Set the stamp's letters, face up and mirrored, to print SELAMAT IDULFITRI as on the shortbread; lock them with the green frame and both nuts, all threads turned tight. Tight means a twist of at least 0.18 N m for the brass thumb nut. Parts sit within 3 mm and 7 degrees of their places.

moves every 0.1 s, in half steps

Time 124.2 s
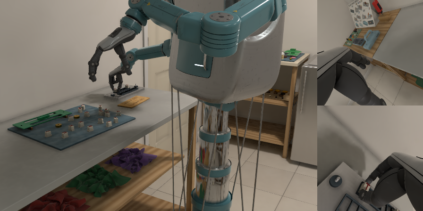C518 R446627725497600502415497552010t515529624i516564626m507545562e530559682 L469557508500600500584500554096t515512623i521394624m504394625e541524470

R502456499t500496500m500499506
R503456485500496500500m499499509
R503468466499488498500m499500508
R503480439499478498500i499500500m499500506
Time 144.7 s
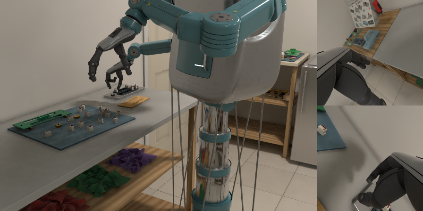C518 R447618698496600502402496521016t515525624i515569625m506543574e542555682 L469557507500600500584500554096t515512623i521394624m504394625e541524470

R448500389499474498500
R448500389499474498500
R448500389499474498500
R445500389499474498500
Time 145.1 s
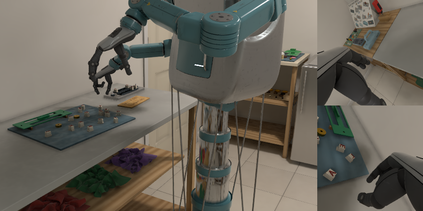C518 R434618671497600501400497499016t515525624i515569625m506543574e532560680 L469557508500600500584500554096t515512623i521394624m504394625e541524470

R446500391499474498500
R448500389499472498500
R448502389499472498500
R448502389499474498500
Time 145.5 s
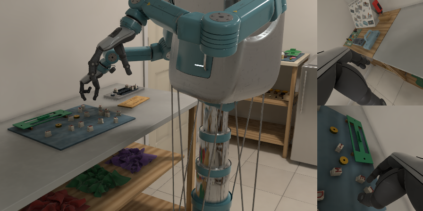C518 R423618647499600501402499479016t515525624i515569625m506543574e517564676 L469557508500600500584500554096t515512623i521394624m504394625e541524470

R448506389499474498500
R449510394499474498500
R455518404500476500500
R462524419500480500500
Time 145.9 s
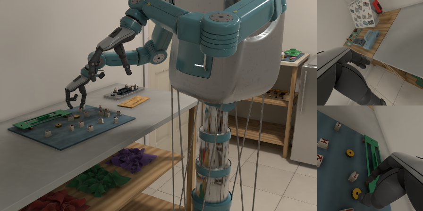C518 R413621627500600501407500463016t515525624i515569625m506543574e501567667 L469557507500600500584500554096t515512623i521394624m504394625e541524470

R473524441499486498500
R482518463499492498500
R491510484
hold
